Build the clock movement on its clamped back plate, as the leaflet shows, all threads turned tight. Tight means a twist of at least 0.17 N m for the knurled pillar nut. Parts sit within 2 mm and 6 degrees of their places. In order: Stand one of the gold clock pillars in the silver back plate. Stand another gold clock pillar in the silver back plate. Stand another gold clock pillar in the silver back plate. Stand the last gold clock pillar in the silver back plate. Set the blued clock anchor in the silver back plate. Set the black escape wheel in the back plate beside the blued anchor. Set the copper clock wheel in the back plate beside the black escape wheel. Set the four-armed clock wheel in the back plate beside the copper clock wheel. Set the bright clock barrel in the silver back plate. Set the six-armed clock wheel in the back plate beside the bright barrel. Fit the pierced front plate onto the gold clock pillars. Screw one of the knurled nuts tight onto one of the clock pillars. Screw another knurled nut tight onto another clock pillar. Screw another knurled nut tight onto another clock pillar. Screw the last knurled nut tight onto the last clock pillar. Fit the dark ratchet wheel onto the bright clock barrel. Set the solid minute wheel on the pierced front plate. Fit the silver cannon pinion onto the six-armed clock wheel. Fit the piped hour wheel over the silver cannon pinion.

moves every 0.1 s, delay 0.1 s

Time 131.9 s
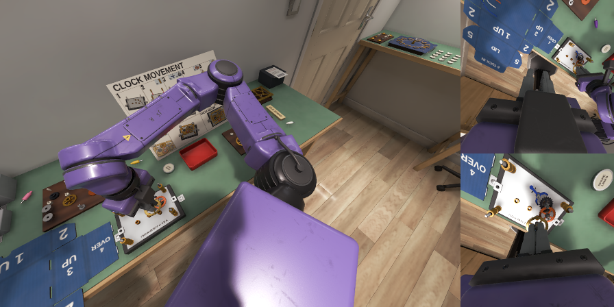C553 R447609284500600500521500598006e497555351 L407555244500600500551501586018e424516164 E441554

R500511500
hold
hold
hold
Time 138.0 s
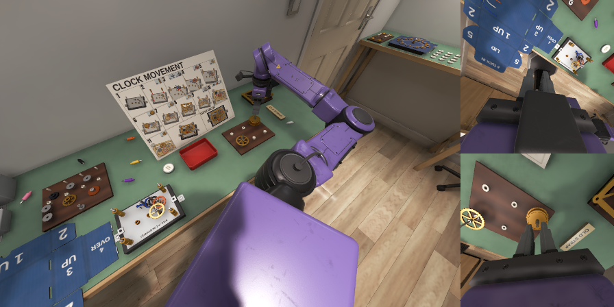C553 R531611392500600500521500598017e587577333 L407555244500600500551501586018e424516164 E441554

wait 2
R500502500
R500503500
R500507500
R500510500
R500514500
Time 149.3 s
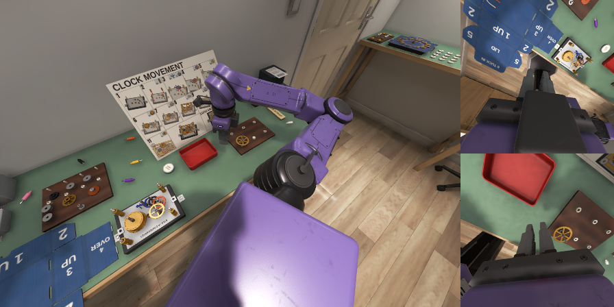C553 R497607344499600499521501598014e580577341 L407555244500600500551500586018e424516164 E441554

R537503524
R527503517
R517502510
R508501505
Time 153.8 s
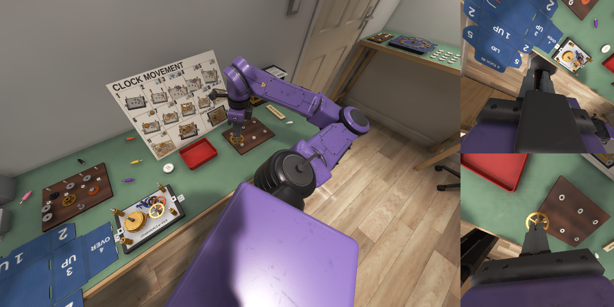C553 R507606352500600500521500598003e584578336 L407555244500600499551501586018e424516164 E441554

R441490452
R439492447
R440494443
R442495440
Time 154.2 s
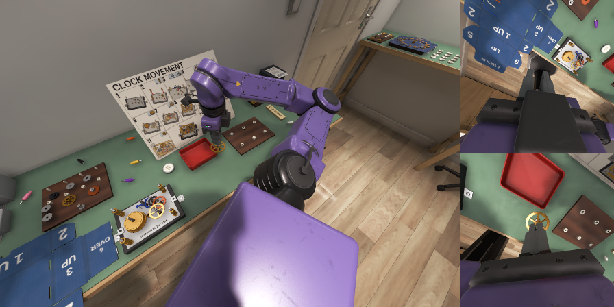C553 R491602339501600501521499598003e566571351 L407555244500600499551501586018e424516164 E441554

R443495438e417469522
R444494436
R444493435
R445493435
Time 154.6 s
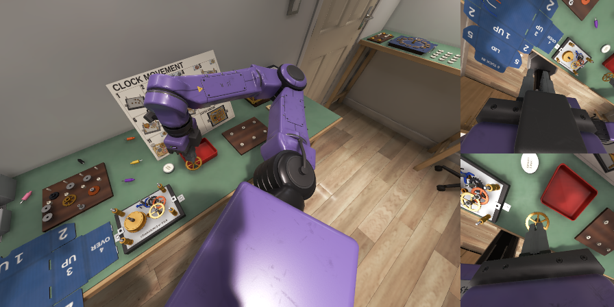C553 R469600317501600501521499598003e539560360 L407555244500600499551501586018e424516164 E441554

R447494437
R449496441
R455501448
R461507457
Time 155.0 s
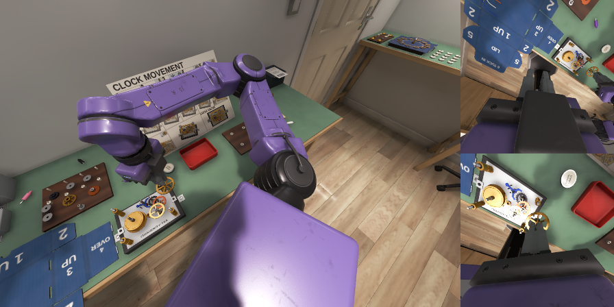C553 R452597296501600501521499598003e509553356 L407555244500600499551501586018e424516164 E441554

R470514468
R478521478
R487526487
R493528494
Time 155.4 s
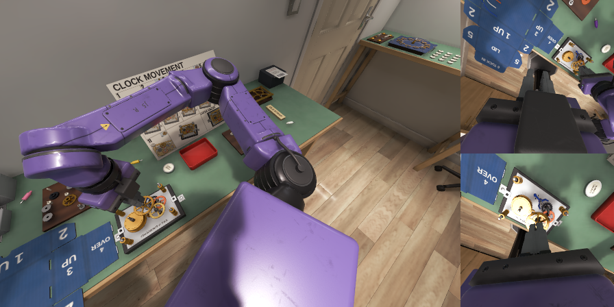C553 R441601284501600501521499598003e493553348 L407555244500600499551501586018e424516164 E441554

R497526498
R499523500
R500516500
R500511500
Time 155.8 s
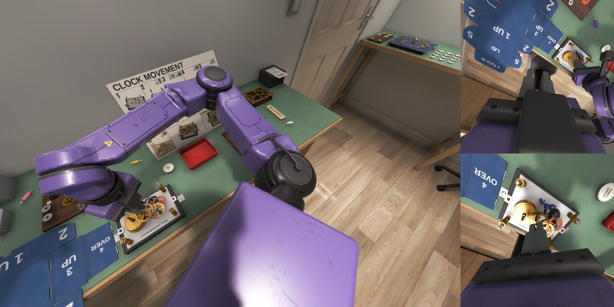C553 R439610282500600500521500598003e491557348 L407555244500600500551501586018e424516164 E441554

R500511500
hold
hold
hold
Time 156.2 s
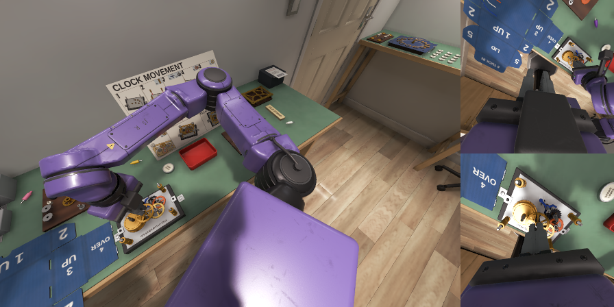C553 R439611282499600500521500598003e490558348 L407555244500600500551501586018e423516164 E441554

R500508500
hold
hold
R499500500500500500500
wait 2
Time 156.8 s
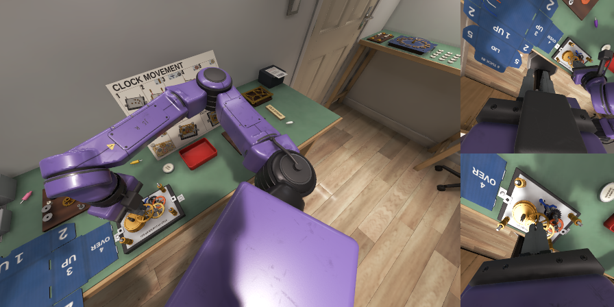C553 R439611282499600501521500598003e490558348 L406555244500600500551501586018e423516164 E441554

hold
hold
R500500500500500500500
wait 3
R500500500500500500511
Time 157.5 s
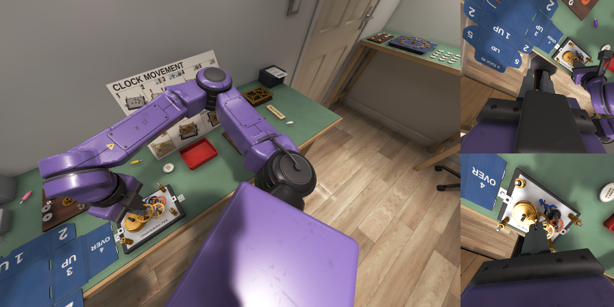C553 R439611282500600501521499598003e491558348 L407555244500600500551501586018e424516164 E441554

R500503500
R500506500499500500500
R501507500
hold
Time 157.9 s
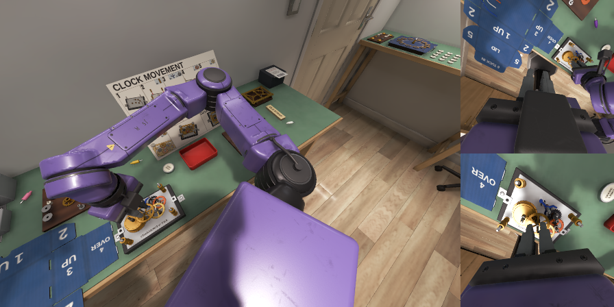C553 R439612282500600500521500598014e490558348 L407555244500600500551501586018e424516164 E441554

hold
R500499500
R500496500
R500492500
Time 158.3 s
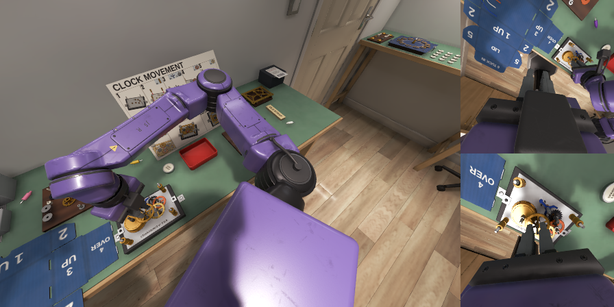C553 R439613282500600500521500598014e491559348 L407555244500600500551501586018e424516164 E441554

R500485500
R501478501
R504473506500499500500
R508471512500498500500
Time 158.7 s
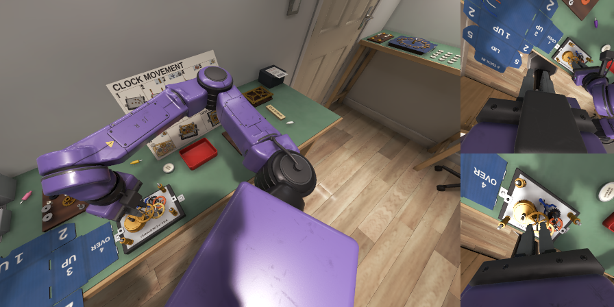C553 R439608282500600500521500598014e491557348 L407555244500600500551501586018e424516164 E441554

R515473523500497500500
R522478532500495500500
R530486544500493500500
R537494553500492500500
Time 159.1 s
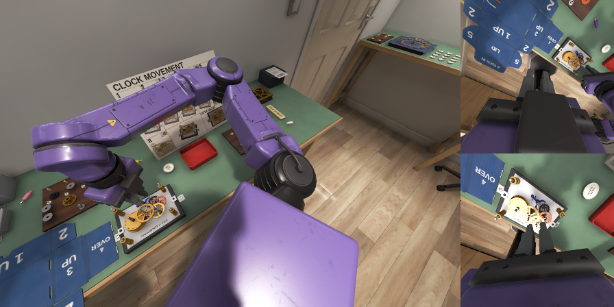C553 R443600288500600500518500598014e499553351 L407555244500600500551500586018e424516164 E441554

R543503561500491499500
R547508566500490499500
R549510568501489499500
R550511568501489499500
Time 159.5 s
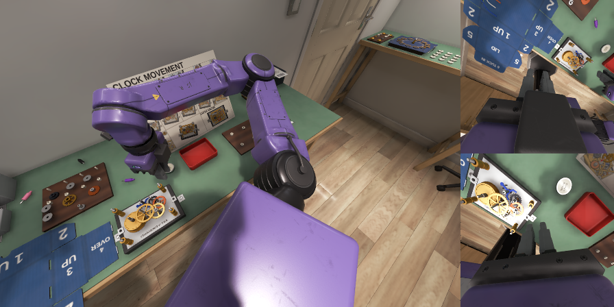C553 R456599307499600499508501600014e522555359 L407555244500600500551500586018e424516164 E441554

R551511568501489499500
R551512568500489499540
R551512568500489499540
R551512568501489499540
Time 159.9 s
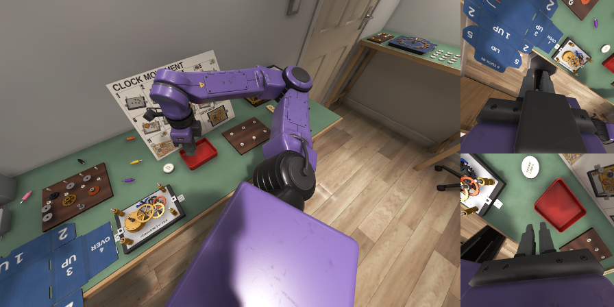C553 R472602330499600499495501600016e550563358 L407555244500600500551500586018e424516164 E441554

R551512568501490499519
R550511569501490499500e544524474
R550511570501490499500e538515474
R550511571501489499500e530509477
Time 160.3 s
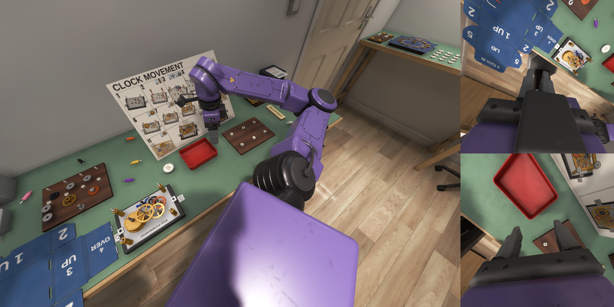C553 R488606353499600499483501599066e569575349 L407555244500600500551500586018e424516164 E441554

R550510571501489499500
R549509572501489499500
R548507572501489499500
R547506573501489499500
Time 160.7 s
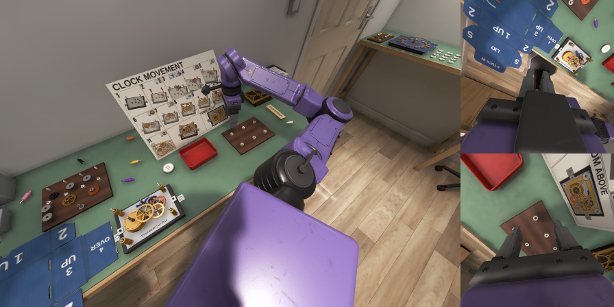C553 R504609376499600499471501596066e578577343 L407554244500600500551500586018e424516164 E441554

R546504574501489499500
R545504574501489499500
R543506575501489499500
R541509575502490499500
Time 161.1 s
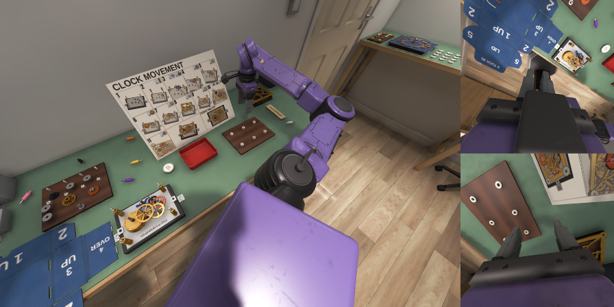C553 R519611400500600499459501591066e577575344 L407554244500600500551500586018e424516164 E441554

R538513572502490499500
R534515566502491499500
R528515556501492499500
R522514546501494499500
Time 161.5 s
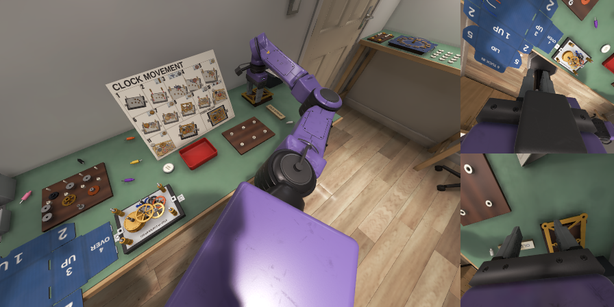C553 R532614424500600499449501586066e568572350 L407554244500600500551501586018e424516164 E441554

R516511534501495499500
R511508524
R506504514502498499500
hold
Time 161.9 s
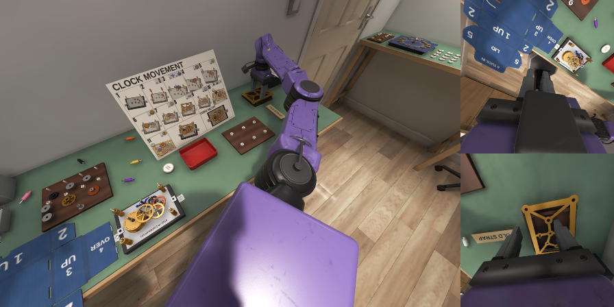C553 R538618437500600498444501583066e557570356 L407554244500600500551501586018e424516164 E441554

hold
hold
hold
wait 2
R500501500
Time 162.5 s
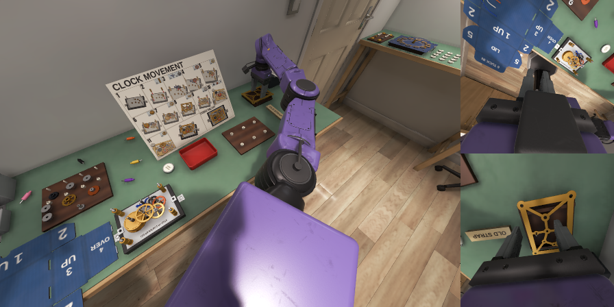C553 R538619439501600500443500582066e555570356 L407554244500600499551501586018e424516164 E441554

R500502500
R501505500
R501508501
R501511501
R500512500500500501500
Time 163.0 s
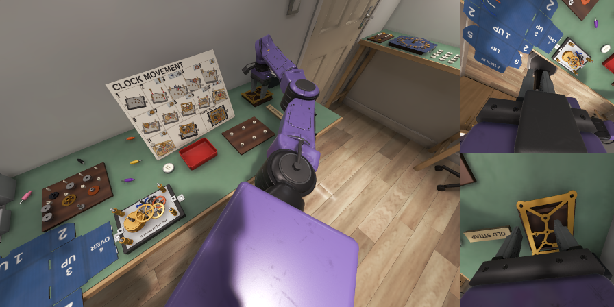C553 R539620439501600500443500582066e555570357 L407554244500600500551501586018e424516164 E441554

R500512500
R500512500
R500509500
R500507500
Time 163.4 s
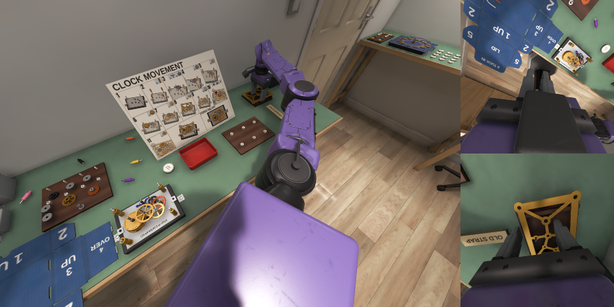C553 R539624439500600500443500582066e555571356 L407554244500600500551501586018e424516164 E441554

hold
hold
hold
R500500500500500500460
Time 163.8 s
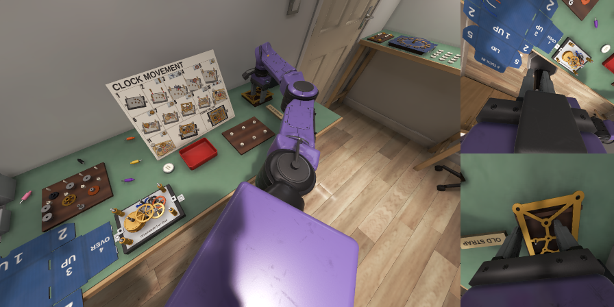C553 R539626439500600500443500582066e555571356 L407554244500600500551501586018e424516164 E441554

R500500500500500500460
R500500500500500500460
R500500500500500500490
R500500500500500500490
R500500500500500500490
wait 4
R500496499
R500492499
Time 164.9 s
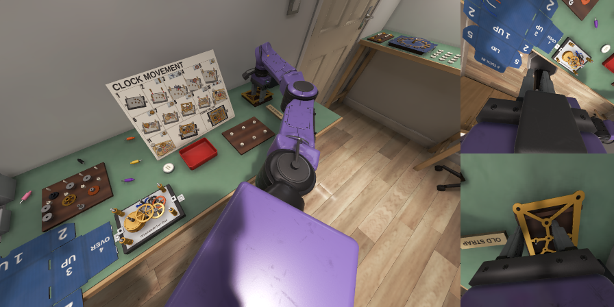C553 R539626439500600500443500582056e555571357 L407554244500600500551501586018e424516164 E441554

R500484499
R500476498
R501469493
R502466485
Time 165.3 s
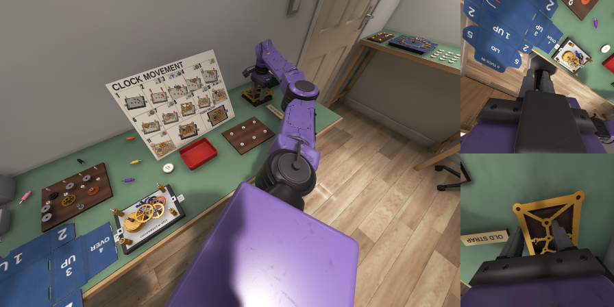C553 R539622438500600500443500582056e555570356 L407554244500600499551501586018e424516164 E441554

R503467473
R504471461
R504478447e550511471
R502485436
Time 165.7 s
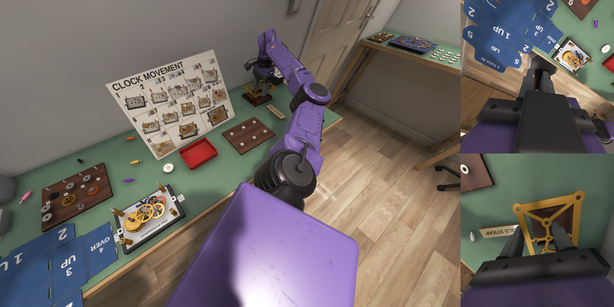C553 R540612431500600500443500582056e565571352 L407554244500600499551501586018e424516164 E441554

R497490426
R492494421
R485496419
R478498420
